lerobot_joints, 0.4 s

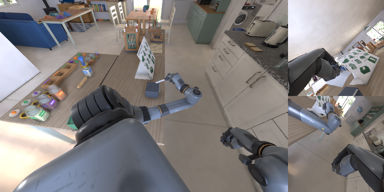R joints 24 46 -41 132 40 -74 23, 472 -51 1006, 0 0 -100, 71 70 0, 0, tips 16 41 123, 24 52 125, 6 50 124, -13 51 121. L joints 22 13 -14 68 -72 -105 95, 562 415 1013, -1 81 -58, 3 -58 -81, 0, tips 16 -41 123, 24 -52 124, 6 -56 124, -13 -53 121. Torso joints 737. Base. Head 56 51. Camera 94 63 1487, 36 52 -77, 83 -56 0
{"right_j1.pos": 24.4, "right_j2.pos": 45.5, "right_j3.pos": -41.1, "right_j4.pos": 132.0, "right_j5.pos": 39.6, "right_j6.pos": -73.8, "right_j7.pos": 22.6, "right_grip.pos": 0, "right_thumb_x.pos": 16.5, "right_thumb_y.pos": 41.2, "right_thumb_z.pos": 123.1, "right_index_x.pos": 23.9, "right_index_y.pos": 52.2, "right_index_z.pos": 124.6, "right_middle_x.pos": 5.6, "right_middle_y.pos": 50.4, "right_middle_z.pos": 124.4, "right_ring_x.pos": -12.9, "right_ring_y.pos": 51.1, "right_ring_z.pos": 120.9, "left_j1.pos": 22.4, "left_j2.pos": 13.1, "left_j3.pos": -14.0, "left_j4.pos": 67.7, "left_j5.pos": -72.4, "left_j6.pos": -105.2, "left_j7.pos": 94.5, "left_grip.pos": 0, "left_thumb_x.pos": 16.0, "left_thumb_y.pos": -41.4, "left_thumb_z.pos": 122.6, "left_index_x.pos": 24.0, "left_index_y.pos": -52.2, "left_index_z.pos": 124.1, "left_middle_x.pos": 5.6, "left_middle_y.pos": -55.6, "left_middle_z.pos": 123.9, "left_ring_x.pos": -13.1, "left_ring_y.pos": -53.0, "left_ring_z.pos": 120.6, "t1.pos": 737.0, "forward.pos": 0.0, "left.pos": 0.0, "turn_left.pos": 0.0, "pan.pos": 55.7, "tilt.pos": 50.6}

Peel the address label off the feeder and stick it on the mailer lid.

{"right_j1.pos": 24.6, "right_j2.pos": 45.4, "right_j3.pos": -41.2, "right_j4.pos": 131.8, "right_j5.pos": 39.6, "right_j6.pos": -73.8, "right_j7.pos": 22.5, "right_grip.pos": 0, "right_thumb_x.pos": 17.1, "right_thumb_y.pos": 43.8, "right_thumb_z.pos": 122.4, "right_index_x.pos": 23.9, "right_index_y.pos": 49.6, "right_index_z.pos": 124.0, "right_middle_x.pos": 5.6, "right_middle_y.pos": 49.8, "right_middle_z.pos": 124.1, "right_ring_x.pos": -13.4, "right_ring_y.pos": 51.0, "right_ring_z.pos": 120.9, "left_j1.pos": 7.1, "left_j2.pos": 17.3, "left_j3.pos": -24.1, "left_j4.pos": 94.7, "left_j5.pos": -73.0, "left_j6.pos": -91.0, "left_j7.pos": 87.3, "left_grip.pos": 0, "left_thumb_x.pos": 18.0, "left_thumb_y.pos": -47.9, "left_thumb_z.pos": 120.1, "left_index_x.pos": 24.0, "left_index_y.pos": -48.3, "left_index_z.pos": 122.7, "left_middle_x.pos": 5.6, "left_middle_y.pos": -54.0, "left_middle_z.pos": 122.8, "left_ring_x.pos": -13.2, "left_ring_y.pos": -52.5, "left_ring_z.pos": 120.6, "t1.pos": 737.0, "forward.pos": 0.0, "left.pos": 0.0, "turn_left.pos": 0.0, "pan.pos": 55.7, "tilt.pos": 50.6}
